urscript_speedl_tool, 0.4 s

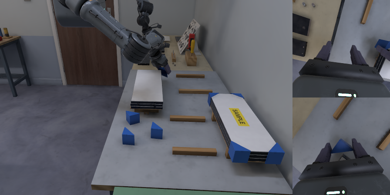R 112 465 1255, 41 83 38, 67 0 -74, 66. L 59 396 1464, 38 93 2, 6 -1 -100, 62. Base. Camera 554, 0 46 89, 100 0 0

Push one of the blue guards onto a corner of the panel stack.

speedl(in_tool([-0.015, 0.001, -0.013, 0.00, 0.00, 0.00]), a=5) # right
rq_move(103) # right
speedl(in_tool([0.000, 0.000, 0.000, 0.00, 0.00, 0.00]), a=5) # left
rq_move(87) # left
set_base([0.000, 0.000, 0.000])
